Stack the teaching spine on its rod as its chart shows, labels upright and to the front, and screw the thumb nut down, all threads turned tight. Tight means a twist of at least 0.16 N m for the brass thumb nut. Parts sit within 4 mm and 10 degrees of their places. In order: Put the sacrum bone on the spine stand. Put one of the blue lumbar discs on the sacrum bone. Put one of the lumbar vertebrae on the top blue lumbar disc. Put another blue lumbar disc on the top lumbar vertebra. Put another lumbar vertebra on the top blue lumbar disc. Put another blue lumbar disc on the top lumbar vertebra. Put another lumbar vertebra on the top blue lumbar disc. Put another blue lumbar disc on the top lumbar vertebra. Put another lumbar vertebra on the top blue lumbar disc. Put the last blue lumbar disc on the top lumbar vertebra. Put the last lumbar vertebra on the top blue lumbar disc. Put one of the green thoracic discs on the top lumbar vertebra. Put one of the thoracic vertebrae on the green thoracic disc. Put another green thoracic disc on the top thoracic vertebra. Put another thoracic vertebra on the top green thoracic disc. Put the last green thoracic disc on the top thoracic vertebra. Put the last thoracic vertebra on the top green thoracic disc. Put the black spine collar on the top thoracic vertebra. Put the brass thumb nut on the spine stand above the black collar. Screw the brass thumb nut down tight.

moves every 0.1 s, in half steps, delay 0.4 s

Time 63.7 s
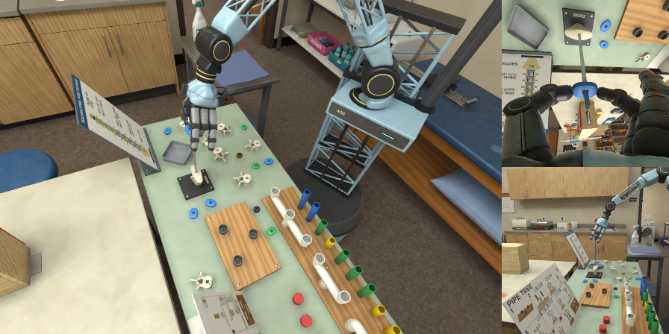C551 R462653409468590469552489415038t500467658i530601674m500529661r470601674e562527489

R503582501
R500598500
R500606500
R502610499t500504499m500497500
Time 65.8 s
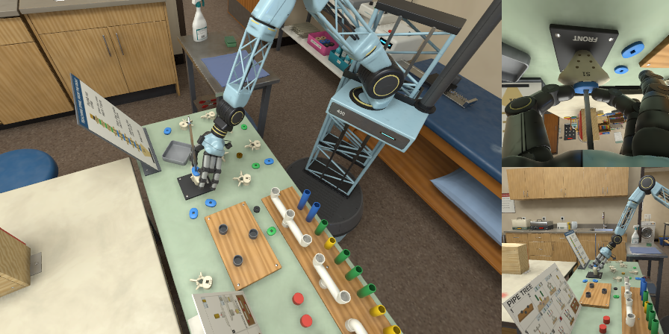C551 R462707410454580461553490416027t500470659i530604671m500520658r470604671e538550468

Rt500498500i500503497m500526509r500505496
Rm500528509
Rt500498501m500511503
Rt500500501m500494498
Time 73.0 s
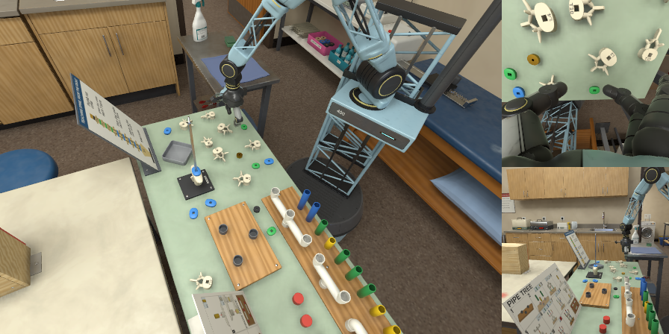C551 R493702489503600507478494597063t500456669i530625657m500542672r470624657e550539453

R464536514502534503500
R468530506501518502500
R477522501501506502500
R488510500
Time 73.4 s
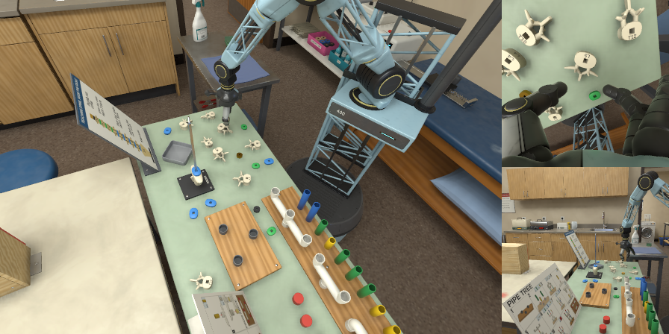C551 R487709496503600507517493598063t500456669i530625657m500542672r470624657e541550451

hold
hold
R501518497498502501500
R500536496
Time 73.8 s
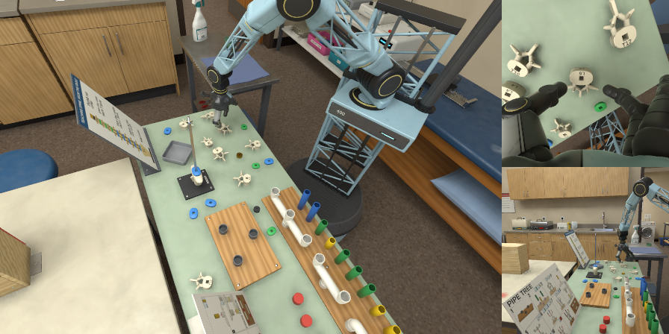C551 R481715497503600507529492595063t500456669i530625657m500542672r470624657e536556450

R501544497500502500500
R499540498
R502532499
R500522500
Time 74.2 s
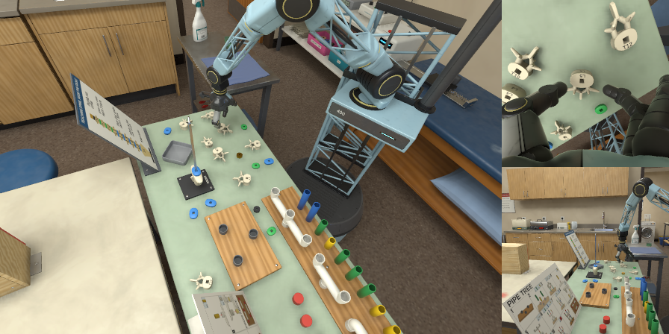C551 R481717497502600506530493595063t500456669i530625657m500542672r470624657e535558451

R500514500
R500510500t500502497m500499497
R500510500t500505492m500496492
R501512502
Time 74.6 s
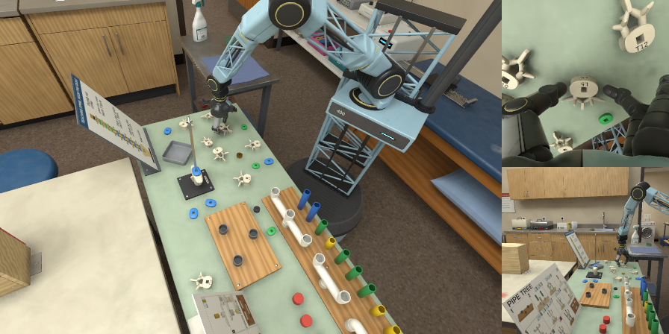C551 R481726497502600507530493595063t500456669i530625657m500542672r470624657e531563452

R501512502m500496492
R500508500t500502497m500495494
Rt500501498m500495496
Rt500501499m500500499
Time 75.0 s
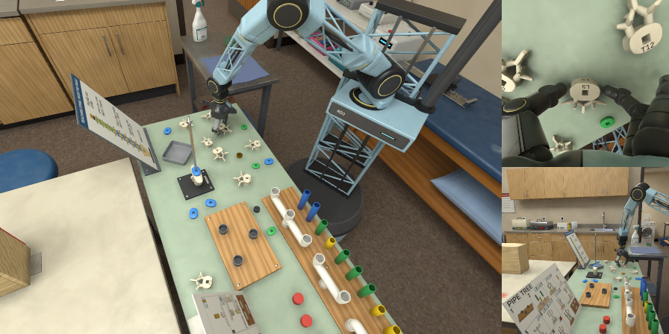C551 R481727496502600506530493595056t500459665i530625657m500539667r470624657e531564453

Rt500499505i500499501m500498500r500499501
Rt500501506i500493506m500495499r500494505
Rm500494499r500493506
Rt500503501i500492506m500493498r500492506
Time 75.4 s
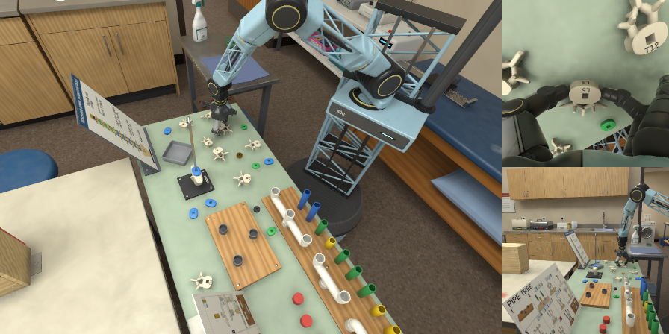C551 R481729497502600507530493595049t500462660i530625657m500535661r470624657e530565452

Rt500504497i500492506m500493498r500492506
Rt500505495i500492506r500492506
Ri500492505r500492505
Ri500492505r500492505
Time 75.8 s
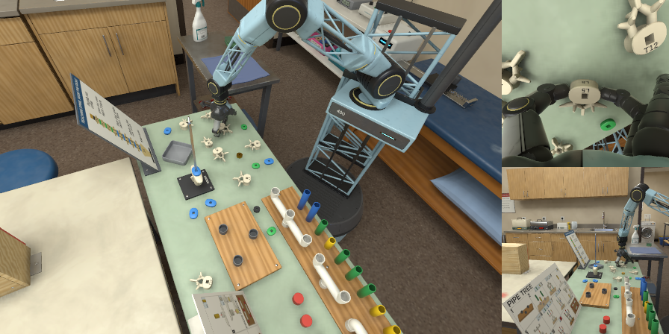C551 R481728497502600506530493595048t500462664i530618663m500533661r470618662e530564453

R500498500i500492505r500492505
R500492500i500492505r500492505
R500486500i500492505r500492505
R500478500i500493503r500492504
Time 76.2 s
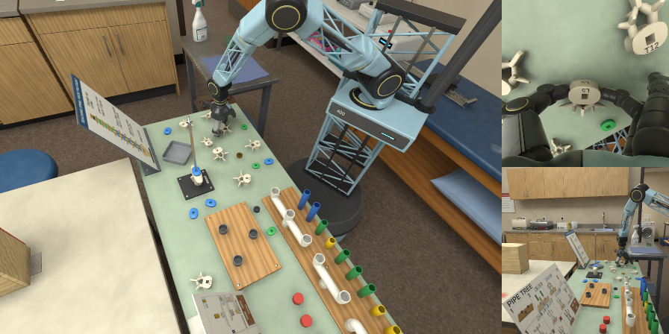C551 R481729497502600507530493595047t500462661i530609669m500533661r470610668e530565452

R500468500
R500454500500498500500
R502440499500492500500i500497501r500497501
R500428496499478498500
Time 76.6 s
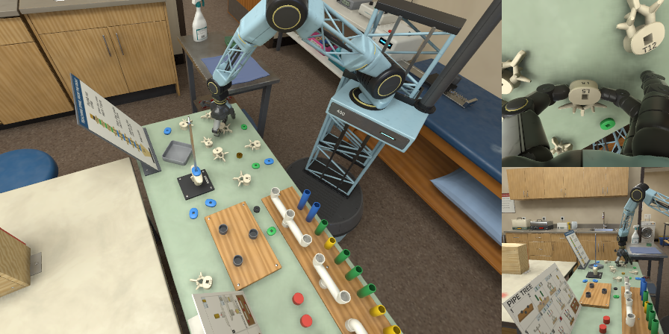C551 R481726497502600507530493595047t500462660i530599675m500533661r470599674e531563452

R498420494498464497500
R497412492498452497500
R497404488497442495500
R496404483497436495500
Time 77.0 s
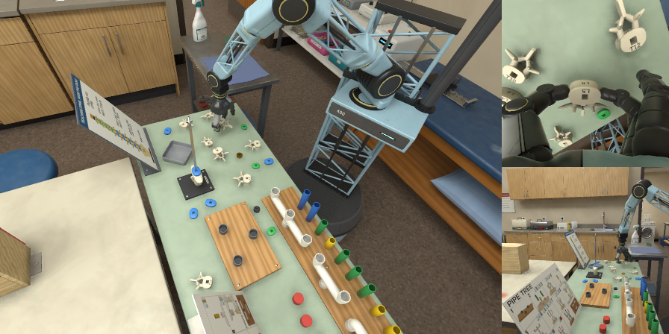C551 R481716496502600507526493596047t500462660i530596675m500533661r470595676e537554451

R495408482497434495500
R495414477497432495500
R493418474497430495500
R493422471495430496500
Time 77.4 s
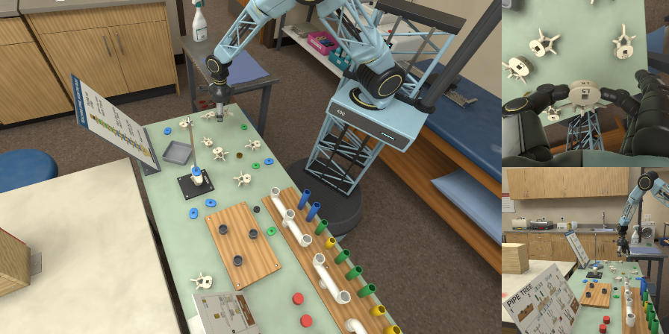C551 R480696494502600505487495599047t500462660i530595676m500533661r470594676e548540455

R493424471495430496500
R494426468496430498500
R491430463496428498500
R491434460496428498500
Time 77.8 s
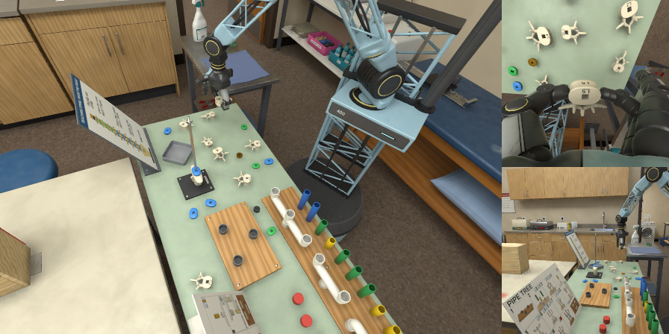C551 R479676488502600504433499575047t500462660i530595676m500533661r470594676e559529460

R491438460496430498500
R490440459496430498500
R491440456496430498500
R491444452496430498500
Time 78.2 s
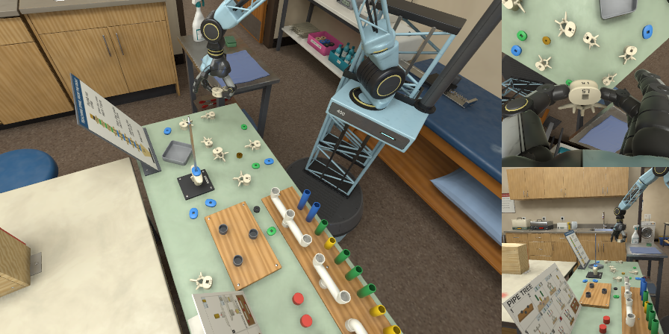C551 R477660480502600502404501528047t500462660i530595676m500533661r470594676e568523464

R489444450494430499500
R487448446494428499500
R488450444496428500500
R489452441496430500500
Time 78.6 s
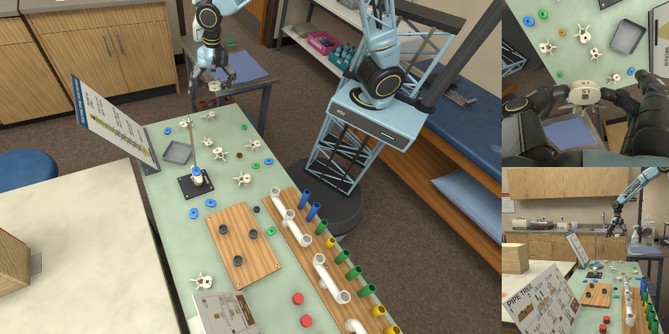C551 R475649472502600501402502482047t500462660i530594676m500533661r470594676e573519466

R489452438496430500500
R484454434494430502500
R484458430495430503500
R484460427497430502500
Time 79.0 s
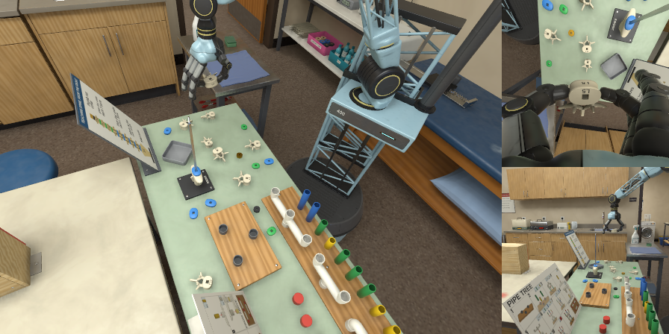C551 R473636458503600498431501428047t500462660i530594676m500533661r470594676e575518468

R485462420497432502500
R482468416495434503500
R481472415495438503500
R482476416497446502500
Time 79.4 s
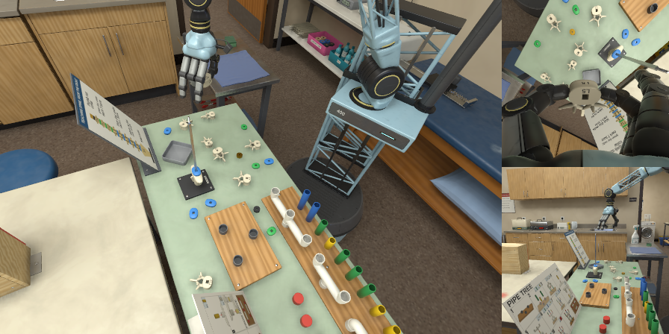C551 R469627443503600497478497402047t500462660i530594676m500533661r470594676e574519467

R485484420497454502500
R485492429497464502500
R485498436497472502500
R489506450
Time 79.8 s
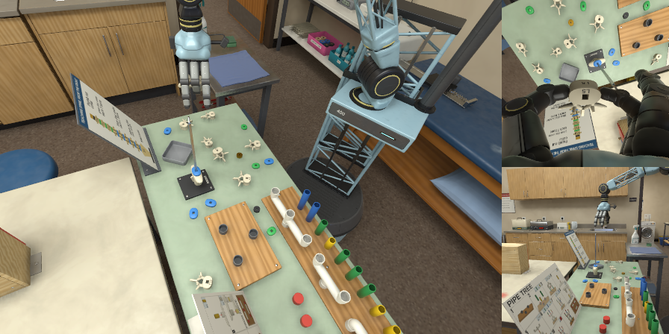C551 R465620425503600495525495403047t500462660i530594676m500533661r470594676e569522464

R494512464498496501500
R498508482
R500502496
hold
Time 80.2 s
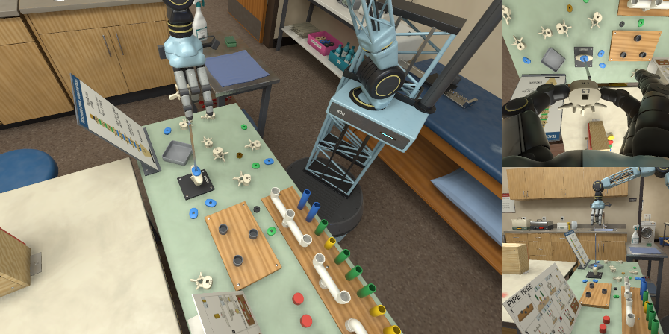C551 R462619412503600494545493411047t500462660i530595676m500533661r470594676e563526460

hold
R498518501500498500500
R498536501
R498544501500498500500
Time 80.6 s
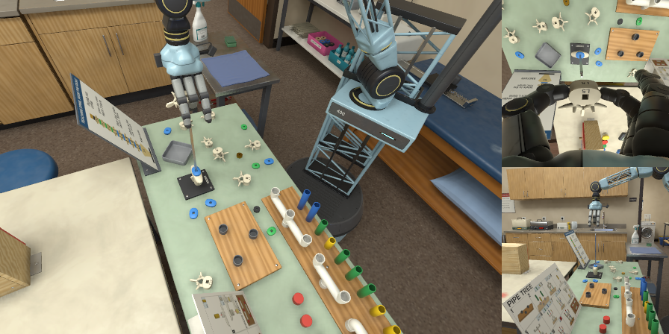C551 R462621408503600494545493411047t500462660i530594676m500533661r470594676e562527459

R498542501500498500500
R501536502
R500528500
R502520499
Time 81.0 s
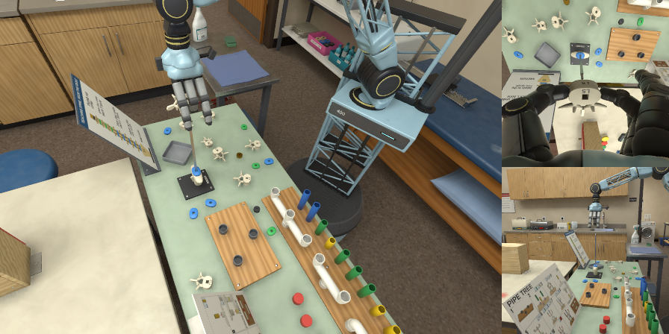C551 R462626408503600494546493411047t500462660i530594676m500533661r470594676e561528459

R502520499
R500526500
R501530502
R500530500
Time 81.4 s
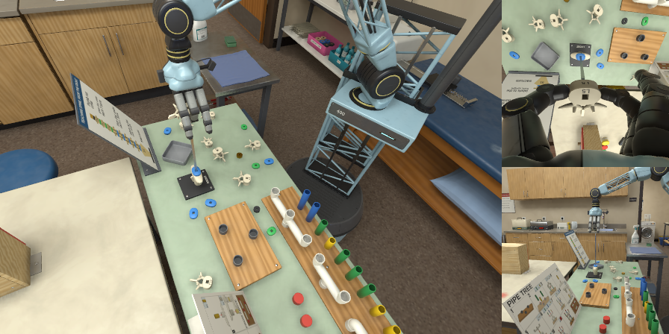C551 R462633409503600494547493412047t500462660i530594676m500533661r470594676e559530459

R500528500499500503500
R500528500493500511500
R501526502486500523500
R504526502483500530500
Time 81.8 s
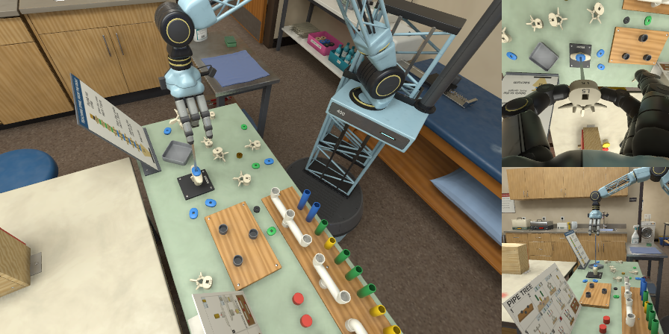C551 R462639409503600494547493412047t500462660i530594676m500533661r470594676e557531458

R503526501483500532500
R503528501483502532500
R503526501483502532500
R503524501483500532500
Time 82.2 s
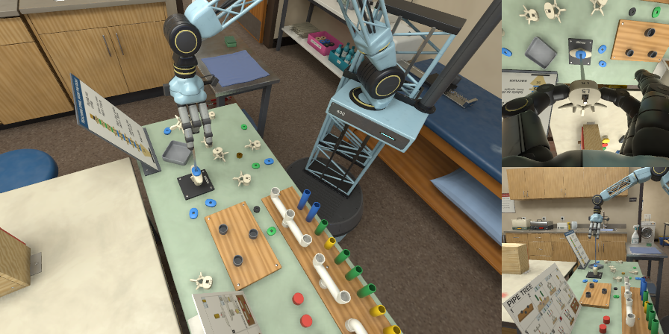C551 R461646409492599488547493412047t500462660i530594676m500533661r470594676e562527462

R501526502482500531500
R501530502483500530500
R501538502486500526500
R502562499491502515500
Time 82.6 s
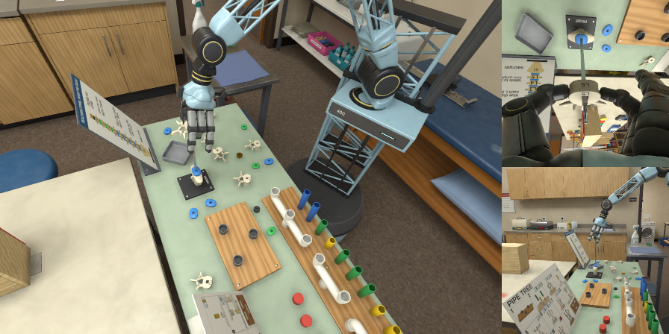C551 R461652408470592476548493413047t500462660i530594676m500533661r470594676e568522467

R500590500
R502608499499500503500
R501614502
R502614499
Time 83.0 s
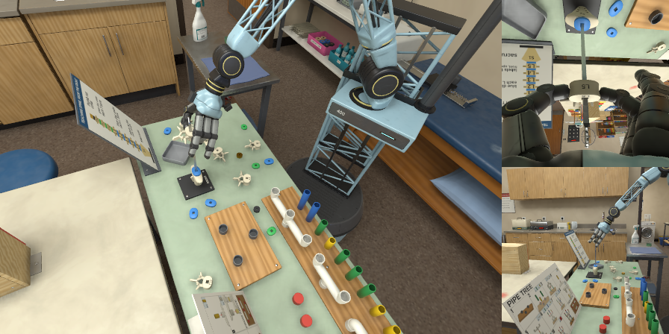C551 R460660408453582467549493413047t500462660i530594676m500533661r470594676e564525472

R502612499
R501592502
R503568501
R502544499
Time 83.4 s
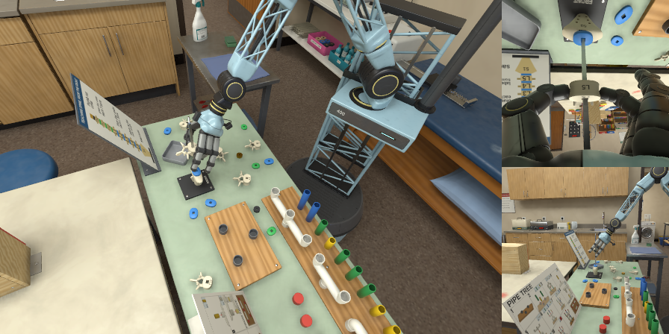C551 R460683408451581467549493413047t500462660i530594676m500533661r470594676e550537470

R502530499
R501518502e486516509
R501510502e490510511
R500504500e498504504
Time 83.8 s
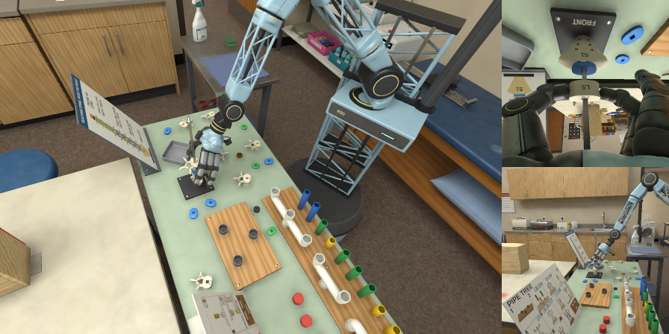C551 R460701408451581466549493413047t500462660i530594676m500533661r470594676e540547468

Re500502500
hold
hold
hold
